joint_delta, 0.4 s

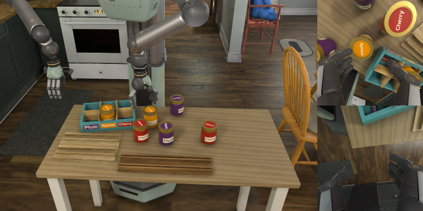R joints 79 55 -112 116 -63 -19 133, 396 -268 937, 1 0 -100, 97 25 1, 91, tips 0 -55 145, 23 54 146, 0 53 147, -23 54 147. L joints 86 37 -124 121 -61 -19 -52, 356 186 940, -3 2 -100, 75 -66 -4, 85, tips 0 52 145, 23 -51 147, 0 -51 147, -23 -51 147. Torso joints 913. Base. Camera 1441 691 1703, -78 -31 -55, -36 93 -2

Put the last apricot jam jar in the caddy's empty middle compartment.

R500499500499500500499501t500500500i500500500m500500500r500500500 L503558487521503488494501t500500500i500500500m500501500r500500500 B500500500
